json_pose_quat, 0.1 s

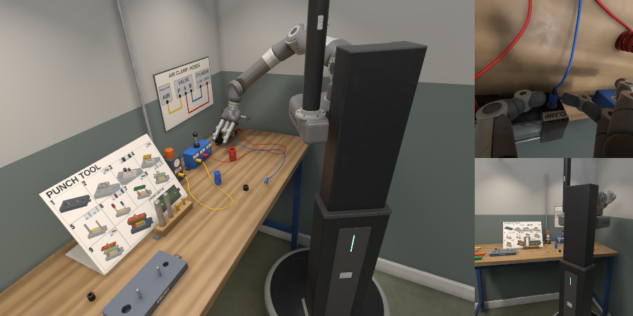R 533 433 37, -17 25 -95, -88 39 26, 26, tips 0 -26 158, 30 114 165, 0 24 160, -30 118 163. Base. Camera -840 387 693, 87 0 -50, -3 -100 -6
{"arm": {"position": [0.533, 0.433, 0.037], "rotation": [0.005, 0.530, -0.834, -0.152], "gripper": 0.026, "thumb": [0.000, -0.026, 0.158], "index": [0.030, 0.114, 0.165], "middle": [0.000, 0.024, 0.160], "ring": [-0.030, 0.118, 0.163]}, "base": [0.000, 0.000, 0.000]}

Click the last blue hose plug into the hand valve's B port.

{"arm": {"position": [0.534, 0.433, 0.038], "gripper": 0.027, "index": [0.030, 0.124, 0.157], "ring": [-0.030, 0.124, 0.157]}}
